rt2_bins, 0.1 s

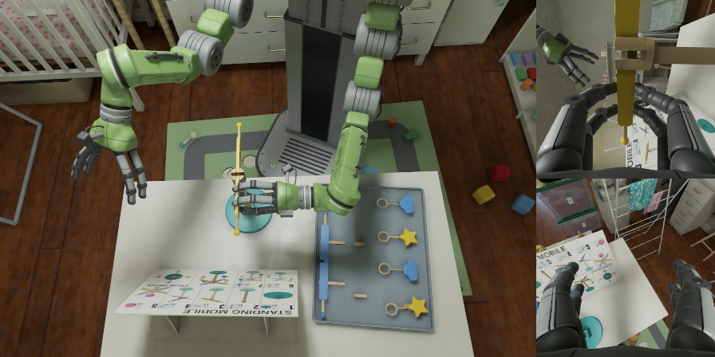R 727 -198 419, 71 0 -71, 0 -100 0, 126, tips 18 -74 147, 18 74 147, -18 74 147, -18 -74 147. L 606 36 271, 41 -91 0, 0 1 -100, 17, tips 19 17 146, 18 -17 146, -18 -16 146, -18 17 145. Base. Camera 871 306 1201, -34 -22 -91, -42 91 -7

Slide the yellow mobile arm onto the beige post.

0 128 128 128 128 128 128 0 128 128 128 128 128 128 128 128 128 128 128 128 128 128 126 128 128 128 250 128 128 128 128 128 128 128 128 128 128 128 128 128 128 128
